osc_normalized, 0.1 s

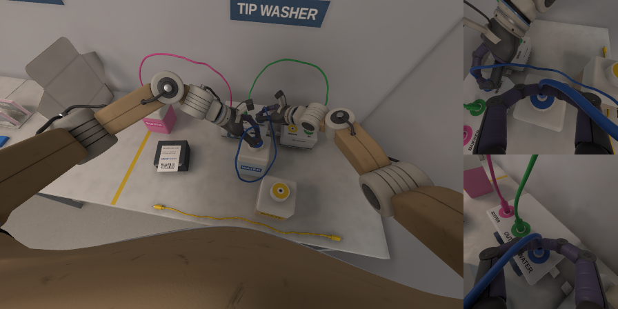R 594 -60 948, 57 60 -56, 72 -69 0, 0, tips 0 -9 129, 0 7 130. L 432 -50 1015, 14 -74 -66, -98 -19 0, 0, tips 0 8 129, 0 -7 131. Base. Head 6 60. Camera 80 7 1485, 49 5 -87, 10 -100 0

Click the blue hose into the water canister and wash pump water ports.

[0.001, -0.002, -0.031, 0.000, 0.000, 0.000, 0.99, 0.000, 0.013, -0.013, 0.000, -0.012, -0.020, -0.005, 0.006, -0.033, 0.000, 0.000, 0.000, 0.99, 0.000, 0.000, 0.000, 0.000, 0.006, -0.008, 0.000, 0.000, 0.000, 0.000, 0.000]
